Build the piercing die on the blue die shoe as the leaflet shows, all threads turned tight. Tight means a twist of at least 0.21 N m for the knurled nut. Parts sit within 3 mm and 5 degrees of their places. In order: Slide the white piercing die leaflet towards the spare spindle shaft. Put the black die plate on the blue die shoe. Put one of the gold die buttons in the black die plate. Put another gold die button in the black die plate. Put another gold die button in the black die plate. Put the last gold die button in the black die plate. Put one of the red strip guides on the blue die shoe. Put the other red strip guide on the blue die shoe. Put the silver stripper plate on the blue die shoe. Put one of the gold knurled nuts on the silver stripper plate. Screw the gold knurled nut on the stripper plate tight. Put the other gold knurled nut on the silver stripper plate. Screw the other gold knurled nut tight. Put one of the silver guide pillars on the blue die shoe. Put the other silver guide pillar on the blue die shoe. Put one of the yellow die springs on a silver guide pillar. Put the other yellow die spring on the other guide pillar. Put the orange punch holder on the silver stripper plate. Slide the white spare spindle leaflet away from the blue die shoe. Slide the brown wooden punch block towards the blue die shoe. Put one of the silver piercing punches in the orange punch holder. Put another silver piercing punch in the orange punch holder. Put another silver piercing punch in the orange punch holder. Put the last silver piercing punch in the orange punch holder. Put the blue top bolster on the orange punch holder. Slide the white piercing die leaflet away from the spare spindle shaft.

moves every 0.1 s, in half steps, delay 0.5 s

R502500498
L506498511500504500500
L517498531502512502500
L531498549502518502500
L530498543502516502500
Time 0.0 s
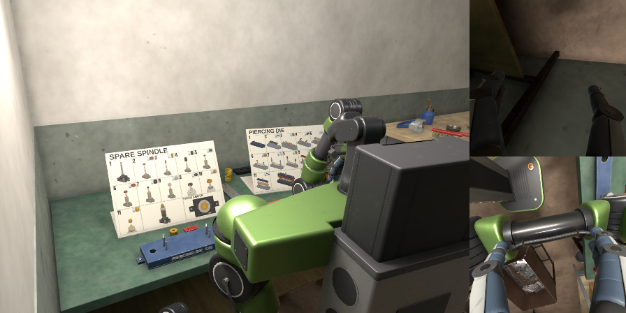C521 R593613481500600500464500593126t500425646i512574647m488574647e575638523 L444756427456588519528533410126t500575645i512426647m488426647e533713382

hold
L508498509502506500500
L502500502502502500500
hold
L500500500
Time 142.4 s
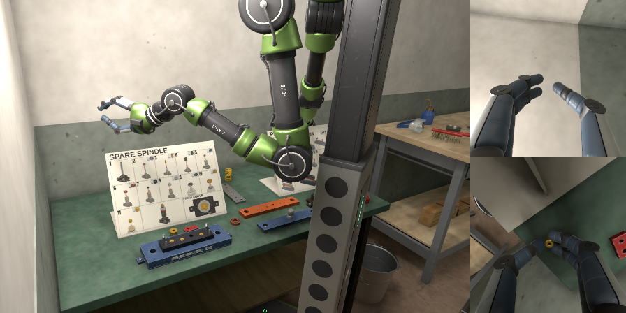C521 R614672676500600500400500501006t500488645i512510646m488511647e584568605 L409563485403495523496600501015t500516645i512485646m488484646e542581454

R376464492519532512500
R365474488519536514500
R362480484520538516500
R361482480520538518500
R362480476519540521500
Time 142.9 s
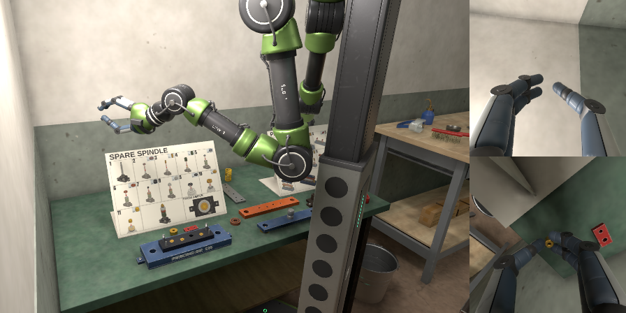C521 R608664676499600504400499506006t500488645i512510646m488511647e582572598 L410563485403495523496600501015t500516645i512485646m488484646e542581454

R363478470517540523500
R364474465518540525500
R367472459516542525500
R368468456514542526500
R371464450510542527500
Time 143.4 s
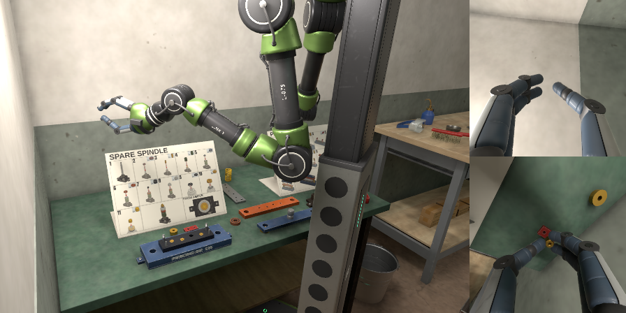C521 R580659675492598520406486530005t500488645i512510647m488511647e574578587 L409564486403495523496600501015t500516645i512485646m488484646e542581454

R374460447506542529500
R377456442503542532500
R381452439501540533500
R384446437499540533500
R387444432494538532500
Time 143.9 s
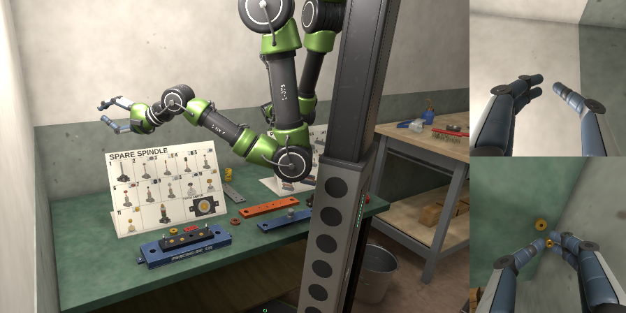C521 R552654668485593535422467554005t500488645i512510647m488511647e569581577 L409564485403495523496600501015t500516645i512485646m488484646e542581454

R392440427491536533500
R396440424487532533500
R401438421485530534500
R405436418482528532500
R410436411480526529500
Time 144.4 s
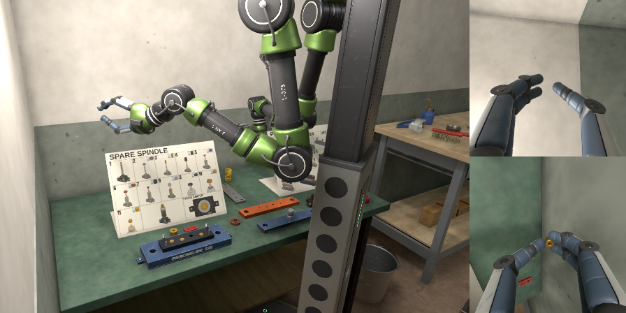C521 R526644657478588543450452572005t500488645i512510647m488511647e568582569 L409564485403495523496600501015t500516645i512485646m488484646e542581454

R413434408475524528500
R418434403473520526500
R424436400470518525500
R429438395470516523500
R432438392467514519500
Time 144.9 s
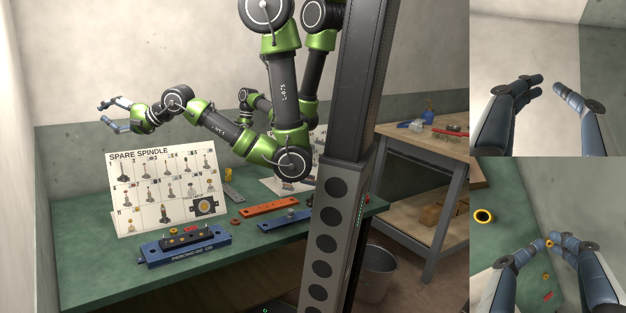C521 R504631641468585541479451585005t500488645i512510647m488511647e568583564 L409564485403495523496600501015t500516645i512485646m488484646e542581454

R438440389467512517500
R441442386464510514500
R446446381463508510500
R450450378463508508500
R455454375462506504500
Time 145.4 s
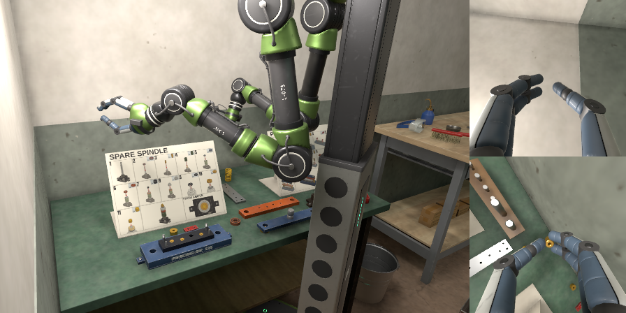C521 R487618621459586531499466594005t500488645i512510647m488511647e569583560 L409564485403495523496600501015t500516645i512485646m488484646e542581454

R459460372461506500500
R464466369462504496500
R465474366464504493500
R469482363465502489500
R471492363466502485500
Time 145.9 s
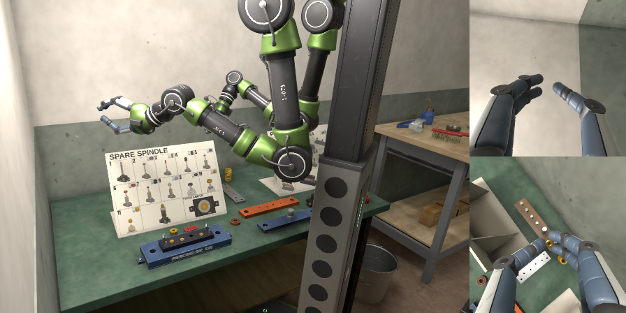C521 R475607596454588513508490599005t500488645i512510647m488511647e569583559 L409564485403495523496600502015t500516645i512485646m488484646e542581454

R473504363469504480500
R475518362473504477500
R477530364476504474500
R480540365482504473500
R484550368488506474500
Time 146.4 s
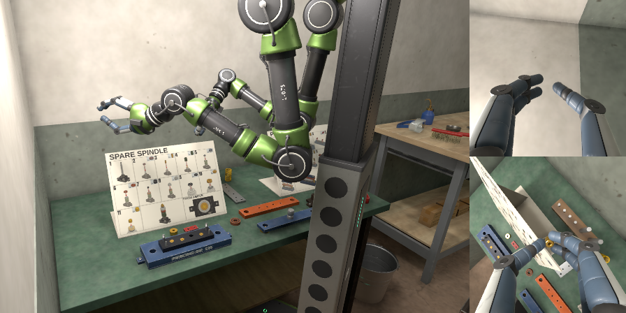C521 R467601568458590492511514598005t500488645i512510647m488511647e567583558 L409564485403495523496600502015t500516645i512485646m488484646e542581454

R489558370492506473500
R493566373497506474500
R498574376501506475500
R506582382506506478500
R510586385510504481500
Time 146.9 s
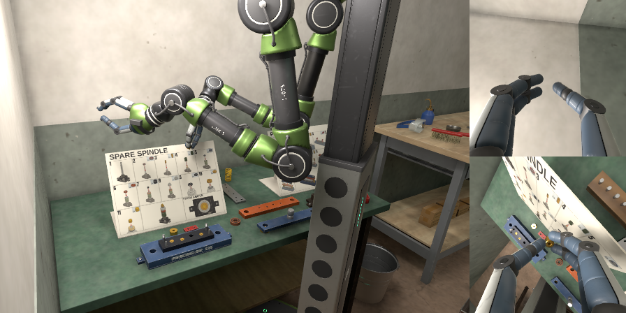C521 R462606540474594477518528594005t500488645i512510647m488511647e562583556 L409564485403496523496600502015t500516645i512485646m488484646e542581454

R516592390513504483500
R521596395516502486500
R528600402518502490500
R533604407521500493500
R537608416522498495500
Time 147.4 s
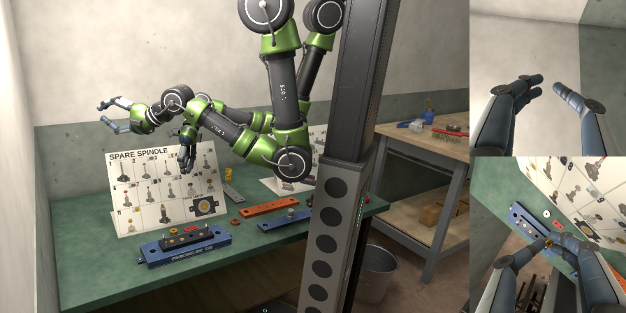C521 R461621514490597478526524593005t500488645i512510647m488511647e557582553 L409564485403496523496600502015t500516645i512485646m488484646e542581454

R540610428522496499500
R532600450516496501500
R524582470511496502500
R514550489
R507524496502498502500
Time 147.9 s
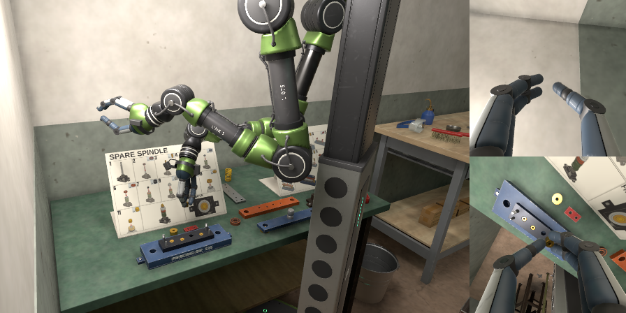C521 R466641493500600490529510595005t500488645i512510647m488511647e552581546 L409564485403496523496600502015t500516645i512485646m488484646e542581454

hold
hold
hold
hold
hold
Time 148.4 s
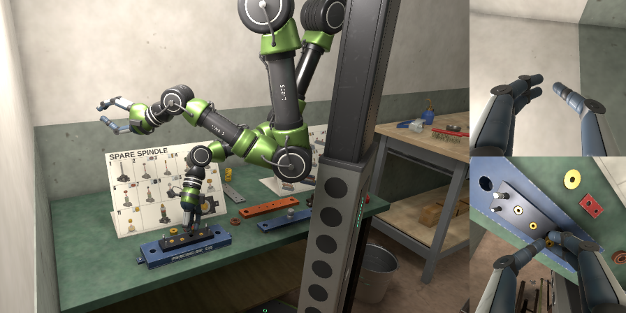C521 R471659485500600500526500596005t500488645i512510647m488511647e549579540 L409564485403496523496600502015t500516645i512485646m488484646e542581454

hold
R503500503
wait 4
R500500502502500500500
R500504502
R500506500
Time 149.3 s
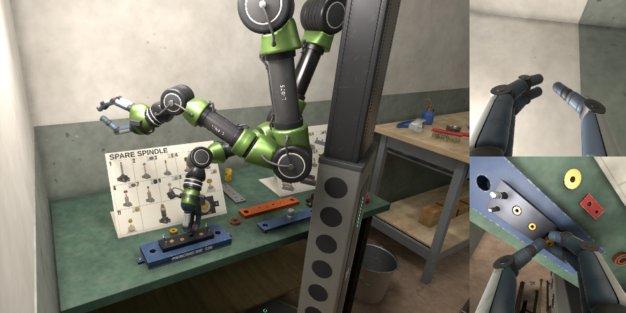C521 R471660485500600500526500597005t500488645i512510647m488511647e549579540 L409564485403496523496600502015t500516645i512485646m488484646e542581454

R502510500
R502510500
R502510502
R502508502
R502506502
hold
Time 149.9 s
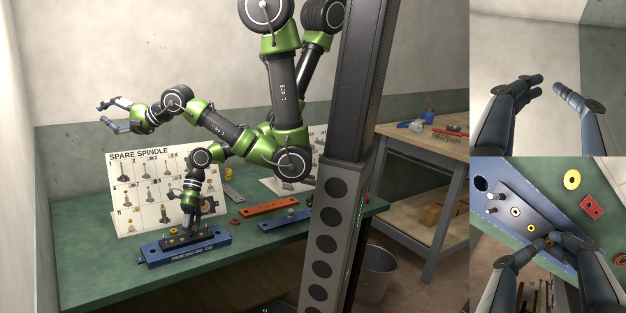C521 R470661486500600501526499597005t500488645i512510647m488511647e548579540 L409564485403496523496600502015t500516645i512485646m488484646e542581454

hold
hold
hold
R502498502t500501500
Rt500501500i500499500
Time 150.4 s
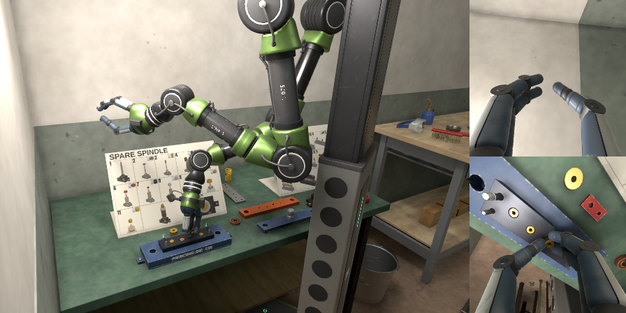C521 R470662486500600501526499597005t500488645i512510646m488511647e547578540 L409564485403495523496600502015t500516645i512485646m488484646e542581454

Rt500499500i500501500m500501500
Rt500498500i500503500m500503500
Rt500496500i500504500m500504500
Rt500496500i500505500m500505500
Rt500494500i500506500m500505500
Rt500495500
hold
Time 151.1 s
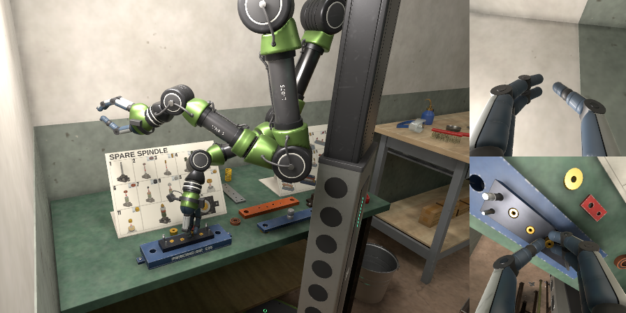C521 R470662486500600501526499597006t500488645i512510647m488511647e547578540 L409564485403496523496600502015t500516645i512485646m488484646e542581454

hold
hold
hold
R504476499
R502452502500498500500t500495500i500506500m500505500
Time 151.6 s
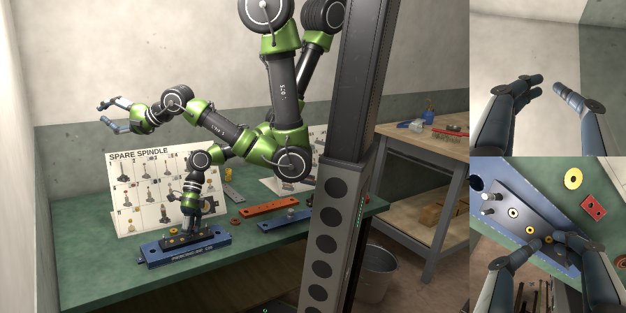C521 R470662486500600501526499597019t500481645i512517646m488517647e547578540 L409564485403496523496600502015t500516645i512485646m488484646e542581454

R502436518502488500500t500494500i500508500m500507500
R502440536502472500500
R502472557502454502500
R504504567498442502500i500501500
R506522574495436503500
R504524577492434502500
R493526575494432499500
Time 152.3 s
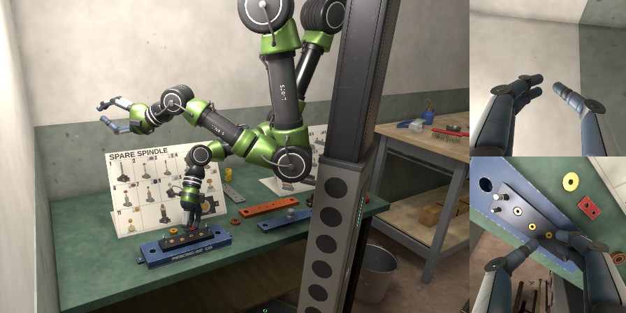C521 R470657486500600501524499597029t500476645i512522647m488522647e549579541 L409564485403495523496600502015t500516645i512485646m488484646e542581454

R482532567497434497500
R479532554499444494500
R484526538499456494500
R492514522497474497500
R498506511
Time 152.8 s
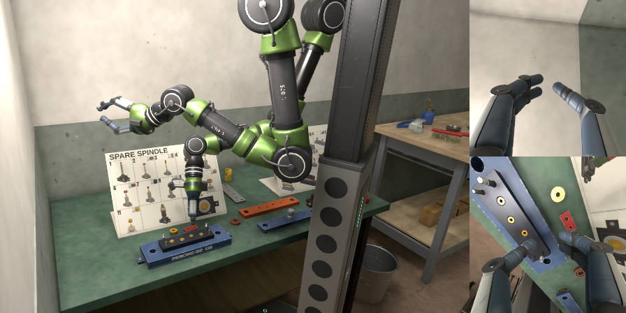C521 R471656500498600500486500599034t500474645i512525647m488525647e549579545 L409564485403496523496600502015t500516645i512485646m488484646e542581454

hold
hold
hold
hold
R500518500502498500500
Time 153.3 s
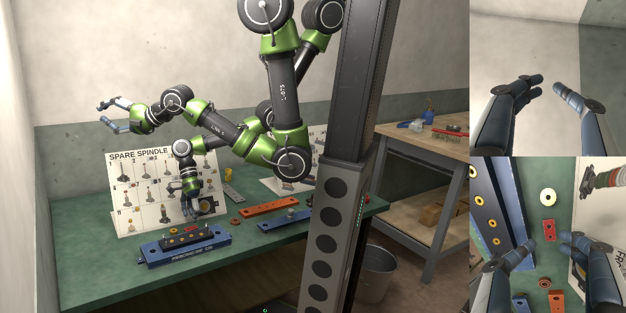C521 R467662510501600497450503587034t500474645i512525647m488525647e537575545 L409564485403496523496600502015t500516645i512485646m488484646e542581454

R500538500
R500550500
R500550500
R502542500
R502532500
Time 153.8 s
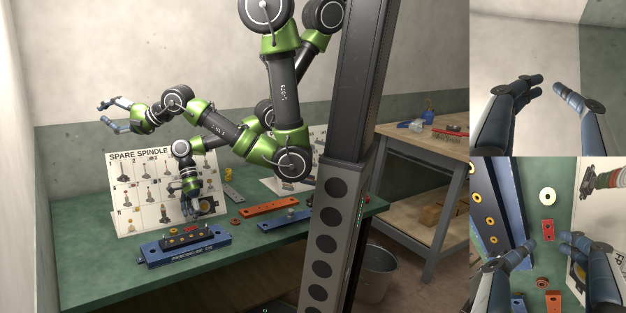C521 R467662511502600496449504586034t500474645i512525647m488525647e536575545 L409564485403495523496600502015t500516645i512485646m488484646e542581454

hold
hold
hold
Rt500499501
Rt500504501i500495500m500495500
